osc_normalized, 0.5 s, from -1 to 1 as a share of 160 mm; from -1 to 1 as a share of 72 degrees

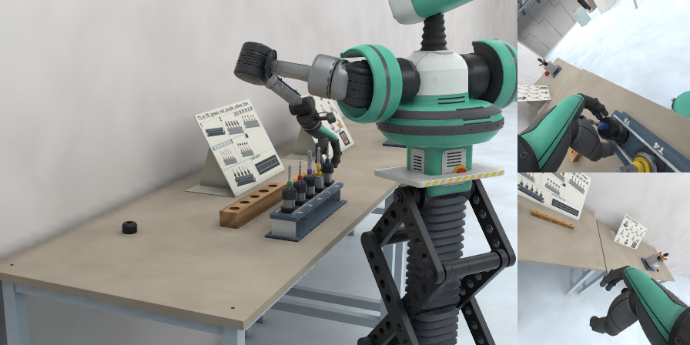R 356 -421 1061, 0 1 -100, 100 9 0, 58, tips 15 10 124, 24 83 125, 6 83 125, -10 40 66, -22 40 59. L 439 47 933, 0 1 -100, -27 96 1, 48, tips 15 -15 125, 24 -78 126, 7 -79 126, -10 -40 66, -21 -39 59. Base. Camera -1479 1286 1473, 86 -45 -24, -46 -89 0

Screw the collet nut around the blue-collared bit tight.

[0.000, 0.000, 0.000, 0.000, 0.000, 0.000, -0.22, 0.000, 0.000, 0.000, 0.000, 0.000, 0.000, 0.000, 0.000, 0.000, 0.000, 0.000, 0.000, 0.000, 0.000, 0.000, -0.008, -0.006, 0.003, -0.003, 0.006, 0.310, -0.02, 0.000, 0.000, 0.000, 0.000, 0.000, 0.000, 0.000, 0.000, 0.000, 0.000, 0.000, 0.000, 0.000, 0.000, 0.000, 0.000, 0.000, 0.000]
